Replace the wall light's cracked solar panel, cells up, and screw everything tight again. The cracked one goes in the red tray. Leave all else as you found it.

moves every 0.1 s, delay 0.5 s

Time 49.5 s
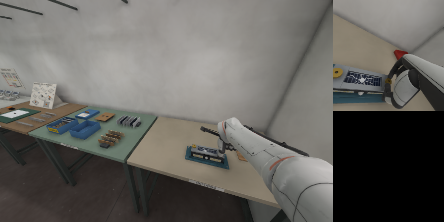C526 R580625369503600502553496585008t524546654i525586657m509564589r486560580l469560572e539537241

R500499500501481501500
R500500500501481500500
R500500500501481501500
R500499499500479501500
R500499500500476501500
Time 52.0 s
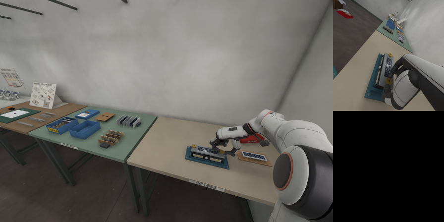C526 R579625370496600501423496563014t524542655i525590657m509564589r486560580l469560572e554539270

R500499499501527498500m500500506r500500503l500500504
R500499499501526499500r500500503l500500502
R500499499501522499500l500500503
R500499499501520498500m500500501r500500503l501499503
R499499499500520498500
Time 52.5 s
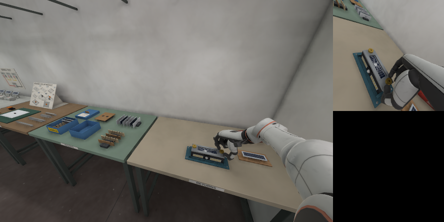C526 R580625369498600504480496598015t524541655i524593656m509561601r486558589l469556580e541536251

R499499500500519499500r500499502
R500499500501519499500
R500499500501519499500
R499499500500519499500
R499499500500519499500
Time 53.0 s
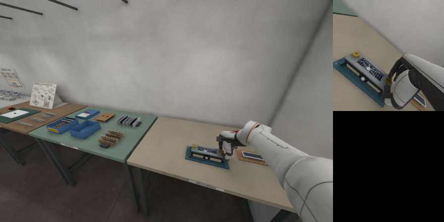C526 R580625369501600503526497596015t524541655i524593656m509561605r486558593l470556584e538537242

R500499500500520499500
R500499500500521499500
R499500500499527500500
R499500500499533500500
R500500500499537499500
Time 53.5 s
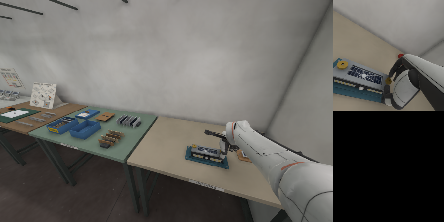C526 R580625368502600504559496581015t524541655i524593656m509561605r486557594l470556584e539537240

R500500500499541499500
R499500500499545500500
R498501500498547500500
R498501500498549500500
R499502501498550500500
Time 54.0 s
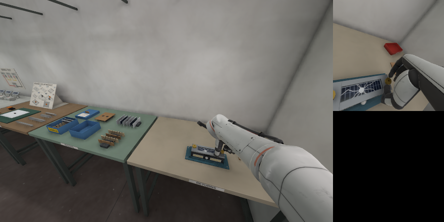C526 R580625368504600502591496541015t524541655i524593656m509561605r486557594l470556584e542536250

R499501501498548501500
R499502500498531501500
R500501499499512501500
R500500499
hold
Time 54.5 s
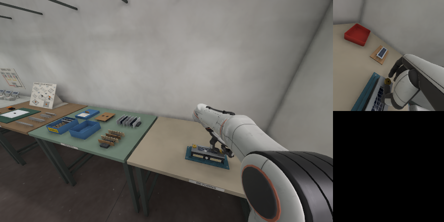C526 R580624368504600499588496453015t524541655i524593656m509561605r486557594l470556584e543541279

Rt500502500i500498500
Rt500505500i500495500
hold
Ri500495500
Rt500497500i500495500
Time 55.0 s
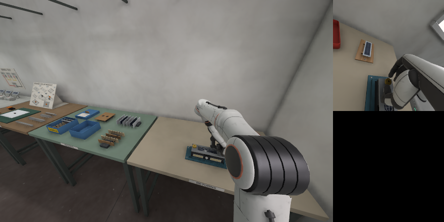C526 R579625368503600497572496431015t524541655i524593656m509561605r486557594l470556584e544545289

Ri500499500
Rt500500499i500498499r500500499
Rt501504498i501497498m500500496r500500496l500501497
Rt501506498i501495497m500500495l501501496
Rr500500496
R500499499500499500500t501505499i501494498m500500495r500500496l501501496
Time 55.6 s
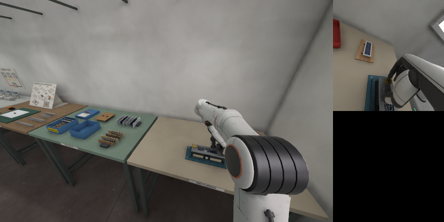C526 R579625368503600497572496431011t524542655i525588657m509561605r486557594l470556584e544545289

R500499499500493500500m500500496r500500496
R501499498500484500500m500500496r500501496l500501497
R501499498500470500500m500500496r500501496l500501497
R501499499501458500500m500500496r500501496l500501497
R501499499501452500500t499505498m500500496r499501496l500501497
R501499498501451500500m500501497l500501497
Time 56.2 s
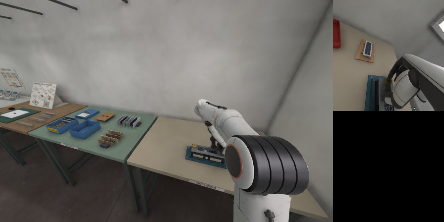C526 R579625368503600497573496432008t525545654i525586656m509561598r486557588l470557579e544544288

R500499498501451500500m500501497r499502498
R500499499502453500500
R500499499502458500500m500502498r500502499l500500499
R500499499502464500500
R500499499502468500500r500502499
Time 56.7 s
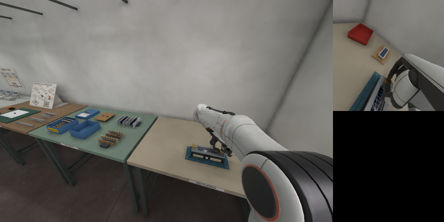C526 R580625368504600498600496494007t525545654i525586656m509562592r486558582l469559574e542537263

R500499499502472500500
R500499499502478500500
R500499499501481501500
R500499499501481501500
R501499499501481500500
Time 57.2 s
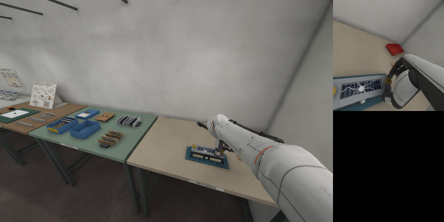C526 R580625369504600501574497567008t524546654i525587656m509564588r486560580l469559572e540537243

R501499499501481500500
R500499499501481501500
R500500500501481501500
R501500500500481501500
R500500500500481501500
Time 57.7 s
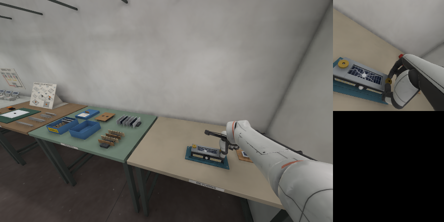C526 R580625369503600503537496593008t524546654i525587656m509564588r486561580l469559572e538537240

R500499499500479501500
R500499499501476501500
R500500500501473501500
R500500500500472501500
R500500500499467501500
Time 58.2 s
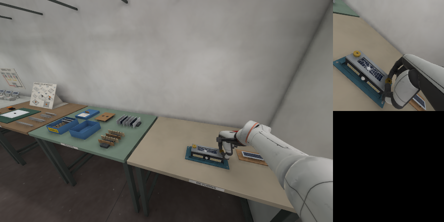C526 R580625369501600504505496600008t524546654i525587656m509564588r486561580l469559572e538537245

R500500500500462501500
R500500500500458501500
R500500500499454501500
R500500500499452500500
R500501500498453500500
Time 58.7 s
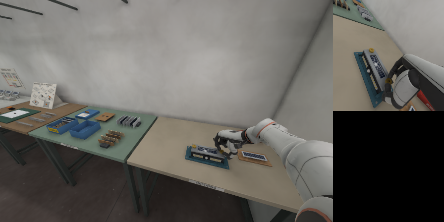C526 R579625369499600505457496590008t524546654i525587656m509564588r486561580l469559572e546537258

R499500499498460501500t500503499i500496498
R500500499498478501500t500501500i500499500
R500500499498501500500t500499500i500501500
R500500498498524500500t500498500i500502500
R501500498499539500500t500498500i500502500
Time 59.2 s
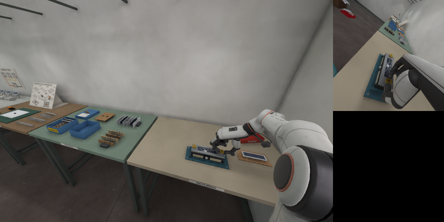C526 R579625370497600504404496528008t524545654i525587656m509564588r486561580l469559572e561544281

R501499498500546500500t500498500i500503500
R501498499501549499500t500498500i500503500
R501498499502547499500i499503500m500499503r500499502l500499502
R500498498502543499500m500498509r500496505l501498505
R500499498502539499500m500497510r500497509l502496506
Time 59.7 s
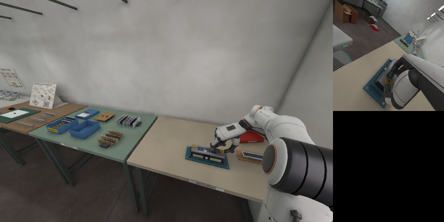C526 R579625369496600501403495524011t524544654i525588657m509564588r486561580l469559572e560543279

R500498498502533498500m500498511r500500506l501498507
R500498498501529498500m500500508r500499504
R500499499501527499500r500500503l500500505
R500499499501525499500m500501503r500500503l501500502
R500499499501522498500r500500503l501500503
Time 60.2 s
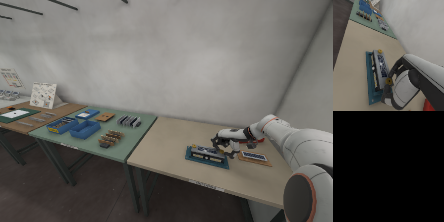C526 R579625369497600503453496588014t524541654i524592657m509562594r486558583l469557576e545537257

R500499500501521498500r500500503
R500499500500520499500
R500498500500519499500r500499502
R499499500501519499500
R499499500501520499500
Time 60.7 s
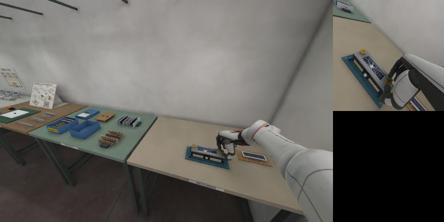C526 R580625369500600504507496600014t524541654i524593657m509562605r486558591l470556583e538537245

R500499500500519499500
R500499500500519499500
R499499500500520499500
R499499500500521499500
R500499500499527499500
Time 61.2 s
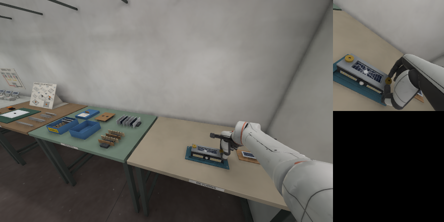C526 R580626369501600504540496592014t524541654i524593657m509562605r486557594l470556584e538537240

R500499500499533499500
R499499501500537499500
R499500501500541499500
R499500500499545500500
R499501500498547500500
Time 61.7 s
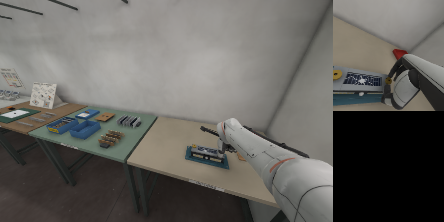C526 R580625368503600502577496564014t524541654i524593657m509562605r486557594l470556584e540537243

R499501501498549500500
R499501501499550500500
R499501501499548500500
R499501500498532501500
R500501500498512501500
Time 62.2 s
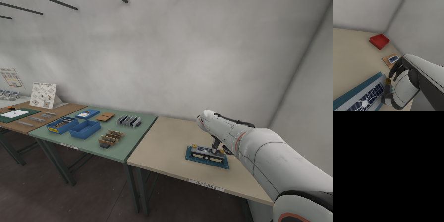C526 R580625368504600501600496499014t524541654i524593657m509562605r486557594l470556584e542538266

R501500499499502500500
R500499499500500500500
Rt500502501i500497500
Rt501504501i501495500
Ri501495500
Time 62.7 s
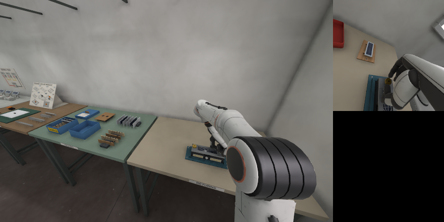C526 R579625368503600497572496431014t524541654i524593657m509562605r486557594l470556584e544544288

Rt500503500i501495500
Rt500498500i500495500
R501500499t500499499i500499499
Rt500502498i500497498m500500498r500501498l500500498
Rt501506497i501496497m500499495r500500496l501500496
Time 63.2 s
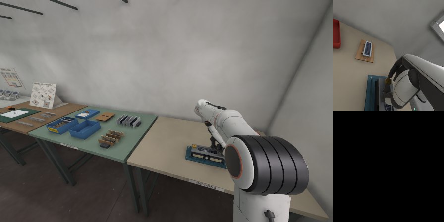C526 R579625368503600497572496431010t524544655i525589657m509562605r486557594l470556584e544545289

R500499499500499500500t501506498i501495498r500500496
R501499499500493500500t501506498i501494498m500500495r500500496l501501496
R501499499500485500500m500500495r500500496l501501496
R501498499501471500500r500500496
R501498499501459500500m500500496r500501496l500501497
R501498498501453500500m500500496r499501496l500501497
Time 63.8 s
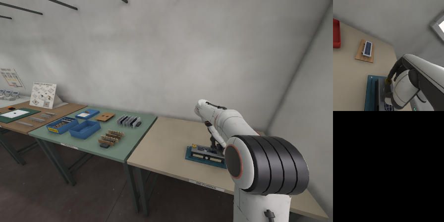C526 R579625368503600497572496431008t524544654i525586656m509561602r486557591l470556582e544544289

R501498499501451500500
R500498499501453500500m500501496r499501496l500501497
R500498499501454500500
R500498499502458500500
R500498499502463500500t500505499m500502498r500502498l500501499
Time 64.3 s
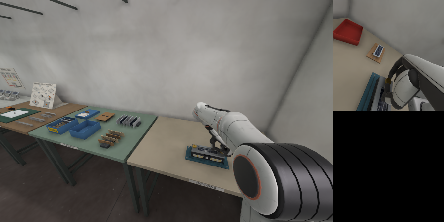C526 R580625368504600498597496475008t525544654i525586656m509561595r486557585l470557577e542538270

R500499499502466501500
R500499499502472501500
R500498499502478500500r500502499
R500499499501480500500
R500499499501481501500
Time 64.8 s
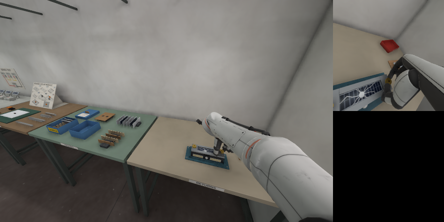C526 R580625369504600500583496556008t525545654i525586657m509562590r486558581l469559573e541537245

R500499499501481501500
R500499499501481500500
R500499500501481500500
R500500500501481501500
R500500500500481501500
